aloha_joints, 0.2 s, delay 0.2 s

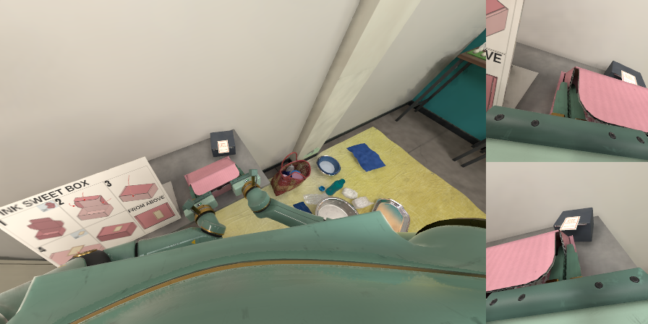R joints 7 16 -54 83 -64 -35 107, 434 -27 925, 91 31 -26, 32 -95 -2, 2. L joints 21 21 -87 89 -11 -115 -28, 370 152 923, 90 34 -29, 37 -93 6, 2. Torso joints 505. Base. Head -10 58. Camera 80 7 1531, 53 -10 -84, -17 -98 1
[0.361, 0.367, -1.512, 1.560, -0.194, -2.003, -0.491, 0.02, 0.120, 0.286, -0.946, 1.457, -1.120, -0.610, 1.869, 0.02, 0.505, 0.000, 0.000, 0.000, -0.174, 1.011]

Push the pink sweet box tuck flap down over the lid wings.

[0.352, 0.349, -1.525, 1.504, -0.239, -2.010, -0.453, 0.00, 0.114, 0.268, -0.954, 1.415, -1.237, -0.611, 1.975, 0.00, 0.505, 0.000, 0.000, 0.000, -0.173, 1.011]
